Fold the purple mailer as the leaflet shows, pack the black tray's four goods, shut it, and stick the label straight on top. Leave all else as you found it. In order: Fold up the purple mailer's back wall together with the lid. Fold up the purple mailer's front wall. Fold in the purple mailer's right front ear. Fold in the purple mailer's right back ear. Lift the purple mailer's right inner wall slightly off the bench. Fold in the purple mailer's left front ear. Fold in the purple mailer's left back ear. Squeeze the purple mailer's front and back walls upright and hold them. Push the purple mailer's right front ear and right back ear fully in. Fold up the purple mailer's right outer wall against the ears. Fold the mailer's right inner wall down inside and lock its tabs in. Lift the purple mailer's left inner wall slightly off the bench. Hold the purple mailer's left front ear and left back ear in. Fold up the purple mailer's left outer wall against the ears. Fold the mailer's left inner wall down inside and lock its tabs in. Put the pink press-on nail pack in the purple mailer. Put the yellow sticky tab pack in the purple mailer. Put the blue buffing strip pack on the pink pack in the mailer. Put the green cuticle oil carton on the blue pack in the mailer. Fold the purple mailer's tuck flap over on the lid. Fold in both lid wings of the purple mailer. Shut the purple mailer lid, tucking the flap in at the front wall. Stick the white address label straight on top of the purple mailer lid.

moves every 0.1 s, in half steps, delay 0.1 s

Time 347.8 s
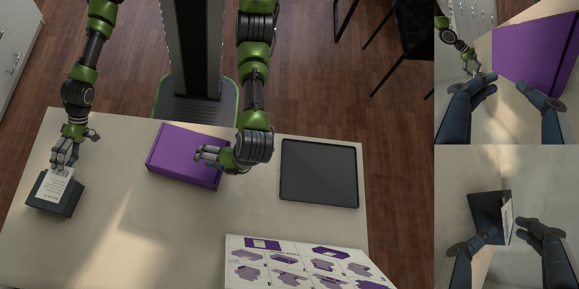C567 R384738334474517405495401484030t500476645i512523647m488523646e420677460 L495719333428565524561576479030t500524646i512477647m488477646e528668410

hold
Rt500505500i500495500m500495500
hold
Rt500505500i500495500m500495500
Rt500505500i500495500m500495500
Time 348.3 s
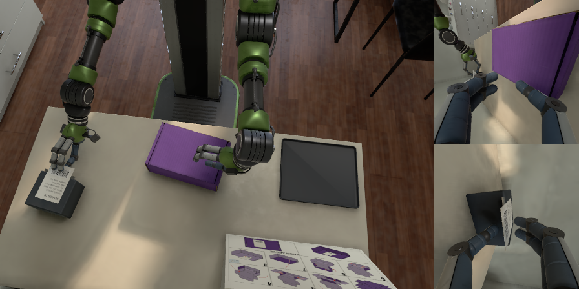C567 R384738334474517405495401484022t500480645i512519647m488519647e419677460 L495719333428565524561576479030t500524646i512477647m488477646e528668410

Rt500505500i500495500m500495500
Rt500505500i500495500m500495500
Rt500505500i500495500m500495500
Rt500505500i500495500m500495500
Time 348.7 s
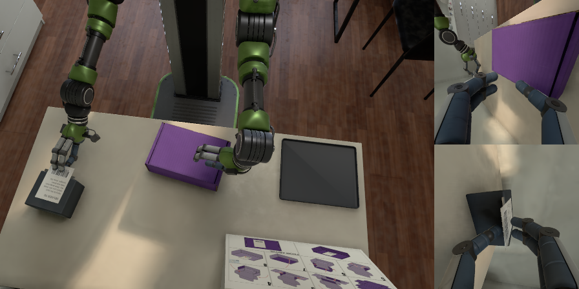C567 R384738334474517405495401484011t500485645i512514647m488514647e419677460 L495719333428565524561576479030t500524646i512477647m488477646e528668410

Rt500505500i500495500m500495500
Rt500505500i500494500m500495500
Rt500505500i500494500m500495500
Rt500502500i500497500m500497500
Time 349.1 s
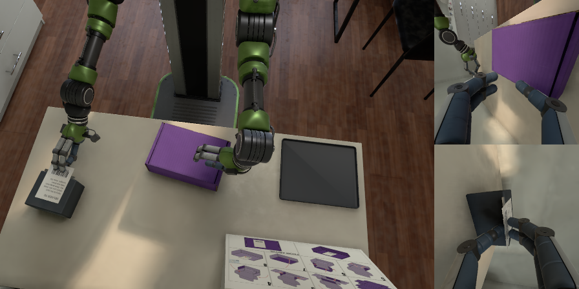C567 R384738334474517405495401484000t500491646i512508647m488508647e420677460 L495719333428565524561576479030t500524646i512477647m488477646e528668410

Rt500507496i500494497m500494497
Rt500516491i500487493m500488494
Rt500524485i500481489m500481490
Rm500482490
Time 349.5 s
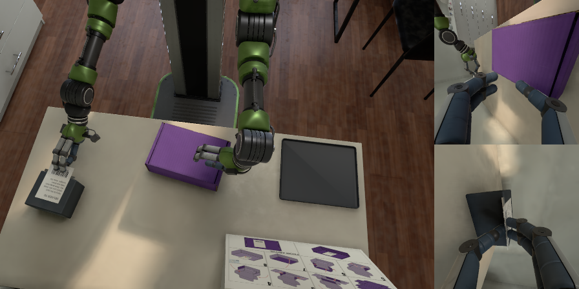C567 R384738333474517405495401484000t500494644i512506646m488506646e419677460 L495719333428565524561576479030t500524646i512477647m488477646e528668410

Ri500481490m500481490
hold
hold
R502494504
R502488504
